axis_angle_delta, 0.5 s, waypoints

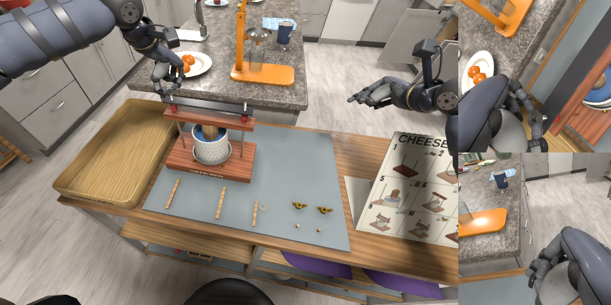R 598 -321 269, 36 59 -72, 85 -52 0, 0, tips 21 44 80, 17 47 124, 6 43 75, -10 40 66, -22 39 60. L 593 185 283, -15 20 -97, -85 47 23, 9, tips 18 -29 107, 18 -62 107, 6 -45 63, -10 -42 56, -22 -42 51. Base. Head 2 51. Camera 127 2 599, 63 2 -77, 4 -100 0

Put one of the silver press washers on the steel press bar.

right position: 0.0 0.0 0.0; thumb: 0.0 0.0 0.0; index: 0.0 0.1 0.1; middle: 0.0 0.0 0.0; ring: 0.0 0.0 0.0; little: 0.0 0.0 0.0
left position: 0.0 0.0 -1.0; rotation: -0.72 -0.66 0.20 0.1; gripper: 0.0; thumb: 0.0 -0.2 -0.2; index: 0.1 0.4 -0.1; middle: 0.0 0.0 0.0; ring: 0.0 0.0 0.0; little: 0.0 0.0 0.0
base: 0.0 0.0 0.0
head: 0.1 0.0
